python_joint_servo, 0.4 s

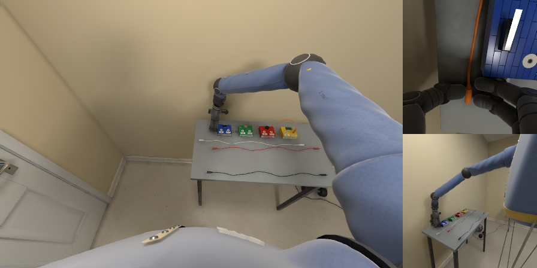R joints 83 10 -126 62 -47 13 -33, 897 -30 4, 0 12 -99, -100 -2 0, 12, tips 0 -18 159, 15 17 160, -15 17 160. Torso joints 873. Base. Camera 134 1 900, 60 4 -80, 6 -100 0
arm.servo_j([1.443, 0.181, -2.191, 1.083, -0.828, 0.230, -0.575])
arm.gripper.move(0.012)
arm.move_thumb(0.000, -0.018, 0.159)
arm.move_index(0.015, 0.017, 0.160)
arm.move_middle(-0.015, 0.017, 0.160)
torso.move(0.873)
base.move(0.000, 0.000, 0.000)

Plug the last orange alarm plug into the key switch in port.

arm.gripper.move(0.000)
arm.move_thumb(0.000, -0.012, 0.159)
arm.move_index(0.015, 0.010, 0.160)
arm.move_middle(-0.015, 0.009, 0.160)
